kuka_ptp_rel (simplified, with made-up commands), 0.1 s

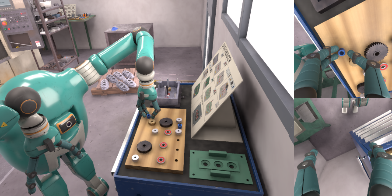R joints 109 68 -55 122 114 -103 -6, 367 -149 1073, 0 0 -100, 0 100 0, 126, tips 0 -75 146, 12 74 147, -12 74 147. L joints 129 94 -101 126 -71 81 55, 382 283 1000, 0 0 -100, 100 -1 0, 22, tips 0 20 145, 12 -19 147, -12 -19 147. Torso joints 438. Base. Camera 842 -281 1534, -54 66 -52, 80 59 -8

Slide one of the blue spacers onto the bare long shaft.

L: GRIP(20.6)
L: SET_thumb({thumb_x 0.0, thumb_y -2.0, thumb_z 0.0})
L: SET_index({index_x 0.0, index_y 3.3, index_z 0.0})
L: SET_middle({middle_x 0.0, middle_y 2.2, middle_z 0.0})
